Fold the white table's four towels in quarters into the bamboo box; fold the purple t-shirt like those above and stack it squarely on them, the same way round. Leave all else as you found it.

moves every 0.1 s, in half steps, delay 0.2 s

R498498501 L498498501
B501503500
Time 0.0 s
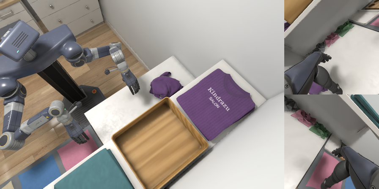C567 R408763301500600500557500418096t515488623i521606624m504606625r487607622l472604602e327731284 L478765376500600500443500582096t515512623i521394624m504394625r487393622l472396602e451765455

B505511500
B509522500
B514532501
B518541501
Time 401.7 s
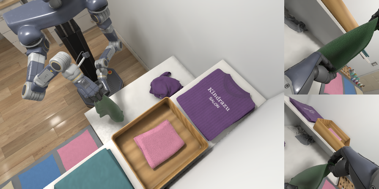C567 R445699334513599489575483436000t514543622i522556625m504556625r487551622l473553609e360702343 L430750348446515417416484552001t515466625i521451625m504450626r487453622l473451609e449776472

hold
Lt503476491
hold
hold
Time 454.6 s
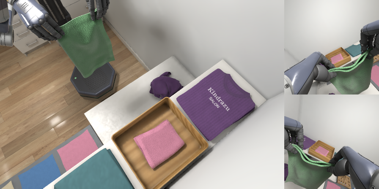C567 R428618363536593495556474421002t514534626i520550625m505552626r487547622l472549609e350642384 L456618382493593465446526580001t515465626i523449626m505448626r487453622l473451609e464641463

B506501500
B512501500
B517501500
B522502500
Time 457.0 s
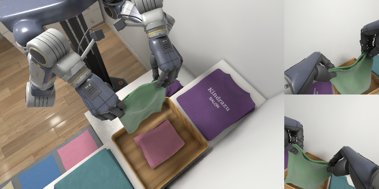C567 R486618291536593494556474421002t514534626i520550625m505552626r487547622l472549609e408641313 L515618310493593465446526580001t515465626i522449626m505448626r487453622l473451609e522641391

B525502499
B520502500
B515501500
B510501500
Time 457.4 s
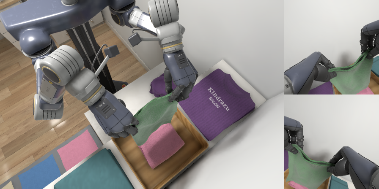C567 R495618279536593494556474421002t514534626i520550625m505552626r487547622l472549609e418641301 L524618298493593465447526580001t515465626i522449626m505448626r487453622l473451609e532641379

B505500500
hold
hold
hold
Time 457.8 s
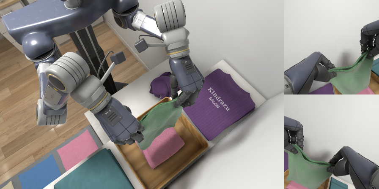C567 R498618276536593494556474421002t514534626i520550625m505552626r487547622l472549609e420641298 L526618296493593465447526580001t515465626i522449626m505448626r487453622l473451609e534641377

hold
hold
hold
hold
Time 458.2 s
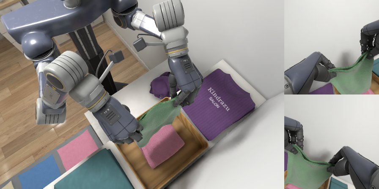C567 R497618277536593494556474421002t514534626i520550625m505552626r487547622l472549609e420641298 L526618296493593465447526580001t515465626i522449626m505448626r487453622l473451609e534641377

hold
hold
hold
hold
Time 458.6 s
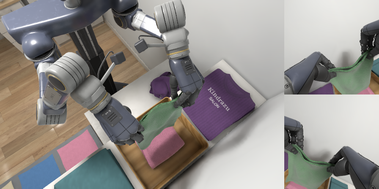C567 R497618277536593494556474421002t514534626i520550625m505552626r487547622l472549609e420641298 L526618296493593465447526580001t515465626i523449626m505448626r487453622l473451609e534641377

hold
hold
hold
hold
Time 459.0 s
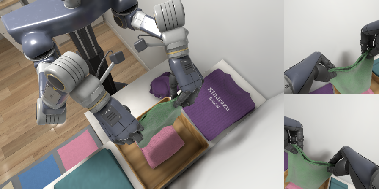C567 R497618277536593494556474421002t514534626i520550625m505552626r487547622l472549609e420641298 L526618296493593465447526580001t515465626i523449626m505448626r487453622l473451609e534641377

hold
hold
hold
hold
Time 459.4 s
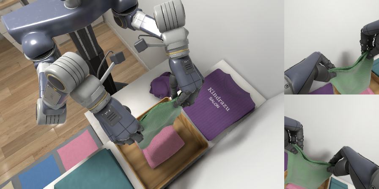C567 R497618277536593494556474421002t514534626i520550625m505552626r487547622l472549609e420641298 L526618296493593465447526580001t515465626i523449626m505448626r487453622l473451609e534641377

hold
hold
hold
R497498503
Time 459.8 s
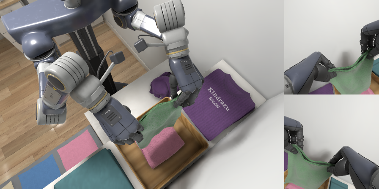C567 R497618277536593494556474421002t514534626i520550625m505552626r487547622l472549609e420641298 L526618296493593465447526580001t515465626i523449626m505448626r487453622l473451609e534641377

hold
hold
hold
hold
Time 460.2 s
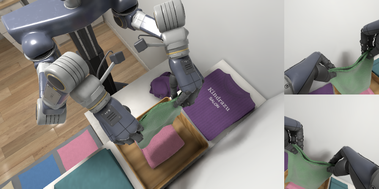C567 R497618277536593494556474421002t514534626i520550625m505552626r487547622l472549609e420641298 L526618296493593465447526580001t515465626i523449626m505448626r487453622l473451609e534641377

hold
hold
hold
hold
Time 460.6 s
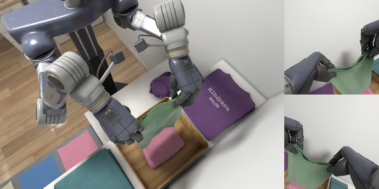C567 R497618277536593494556474421002t514534626i520550625m505552626r487547622l472549609e420641298 L526618296493593465447526580001t515465626i523449626m505448626r487453622l473451609e534641377

hold
hold
hold
hold
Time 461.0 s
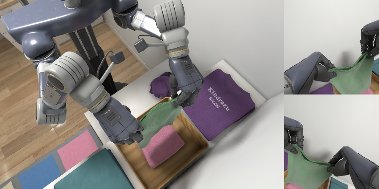C567 R497618277536593494556474421002t514534626i520550625m505552626r487547622l472549609e420641298 L526618296493593465447526580001t515465626i523449626m505448626r487453622l473451609e534641377

hold
hold
hold
hold
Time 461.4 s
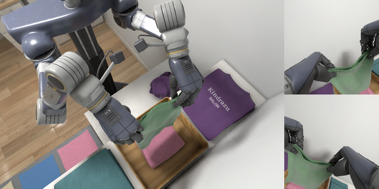C567 R497618277536593494556474421002t514534626i520550625m505552626r487547622l472549609e420641298 L526618296493593465447526580001t515465626i523449626m505448626r487453622l473451609e534641377

hold
hold
hold
hold
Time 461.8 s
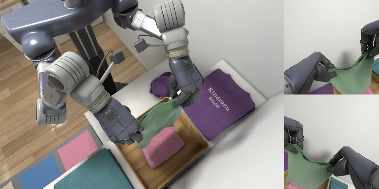C567 R497618277536593494556474421002t514534626i520550625m505552626r487547622l472549609e420641298 L526618296493593465447526580001t515465626i523449626m505448626r487453622l473451609e534641377

hold
hold
hold
R497504505 L496504507
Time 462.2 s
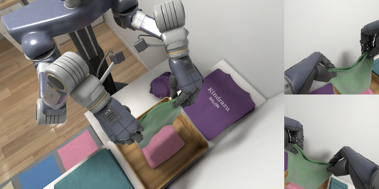C567 R497618277536593494556474421002t514534626i520550625m505552626r487547622l472549609e420641298 L526618296493593465447526580001t515465626i522449626m505448626r487453622l473451609e534641377

R496512509 L496510509
R493522511 L495522513
R493532513 L494532517
R494540515502500500500 L494540517501500502500
R495544513 L495544513501498502500
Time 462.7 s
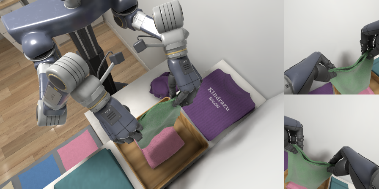C567 R496622278536593494555474421002t514534626i520550625m505552626r487547622l472549609e419646297 L525622298493593465447527580001t515465626i522449626m505448626r487453622l473451609e536646378

R496544509501498502500 L496544509502498500500
R499544506 L498542508
R499542506 L499540506502500500500
R500540502501500502500 L500540502503500503500
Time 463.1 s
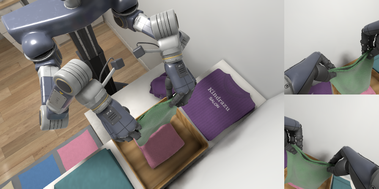C567 R496632280535594495556475421002t514534626i520550625m505552626r487547622l472549609e417655295 L524632300493594465445525580001t515465626i522449626m505448626r487453622l473451609e538654379

R504538493505500503500 L506538493505500503500
R511536482505500503500e496516499 L513536482505500503500e503514503
R516536475505500503500 L516536475505500503500e500512500
R519534474505500503500 L519534474505500503500
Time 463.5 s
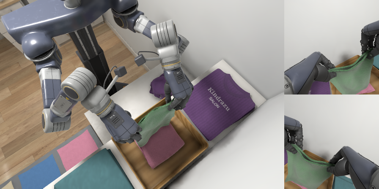C567 R496640279534594497556477421002t514534626i520550625m505552626r487547622l472549609e417660295 L525640299491594468445523580001t515465626i522449626m505448626r487453622l473451609e539659379

R519534474505500503500 L517532473505500503500
R516532475505500503500 L516532475505500503500
R516530475505500503500 L516532477505500503500
R516530475505500503500 L516530475503500503500
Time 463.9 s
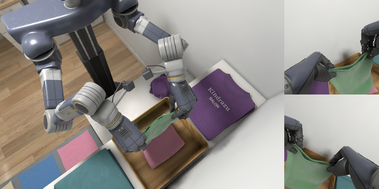C567 R501648273531595501557482420002t514534626i520550625m505552625r487547622l472549609e417662295 L529648293489595472444517581001t515465626i522449626m505448626r487453622l473451609e539662379

R516530475505500503500 L517530473503500503500
R519530474503500503500 L519530474505500503500
R519530474503500503500 L519530474505498503500t503471489
R519530474505500503500 L517530473503500503500
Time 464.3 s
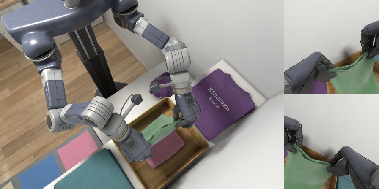C567 R505656266528596506558488419002t514534626i520550625m505552625r487547622l472549609e420664296 L534656286485596476444512582001t515465626i522449626m505448626r487453622l473451609e537664377

R517530473505500503500 L516530475503500503500
R516528475503500503500 L518530476505500503500
R516528475503500503500 L519530474505500503500
R519530474503500503500 L517528473503500503500
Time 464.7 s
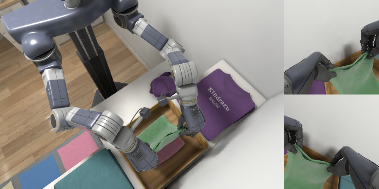C567 R510663260525596510558493419002t514534626i520549625m505552625r487547622l472549609e423664298 L538663280483596480444507582001t515465626i522449626m505448626r487453622l473451609e534664374

R519530474503502503500 L516528475503500503500
R516528475503502503500 L518528476503500503500
R514526477503500503500 L516526477503498503500
R513522481504500501500 L513522482
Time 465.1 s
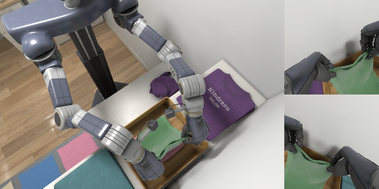C567 R514670254522597513558497419002t514534626i520549625m505552625r487547622l472549609e428663300 L543670274480597483444502583001t515465626i522449626m505448626r487453622l473451609e531662371

R509514488 L507514487502500500500
R503508495502500500500 L503508495
L500502500
hold
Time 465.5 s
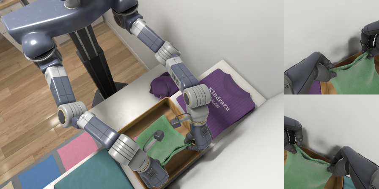C567 R517674250521597515558500419002t514534626i520549625m505552625r487547622l472549609e431661301 L546674270479597485443500582001t515465626i522449626m505448626r487453622l473451609e528661368

R497498503498500500500
R497500503
hold
hold
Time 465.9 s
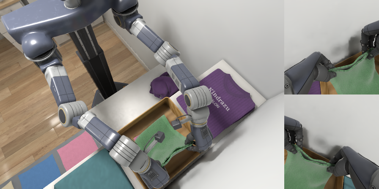C567 R517675249521597515558500419002t514534626i520549625m505552625r487547622l472549609e431660301 L546675269479597485443500582001t515465626i522449626m505448626r487453622l473451609e528660368

hold
R497498505 L497500505
hold
L497498505
hold
